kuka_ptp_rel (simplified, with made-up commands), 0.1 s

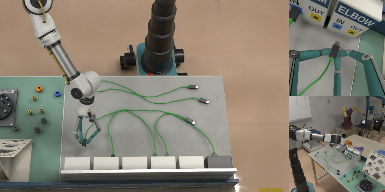R joints 84 61 -119 90 -137 40 -14, 612 -432 70, 55 -18 -82, -27 -96 4, 7, tips 0 -21 197, 5 2 200, -1 3 198. Torso joints 496. Base. Camera 1171 -298 1753, -40 8 -91, 11 99 4

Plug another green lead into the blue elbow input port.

PTP_REL {A1 -0.33, A2 -1.11, A3 -0.27, A4 -2.27, A5 1.48, A6 -1.60, A7 -1.80}
GRIP(62.6)
SET_index({index_x 1.4, index_y 1.0, index_z 2.0})
SET_middle({middle_x -1.4, middle_y 1.0, middle_z 1.9})
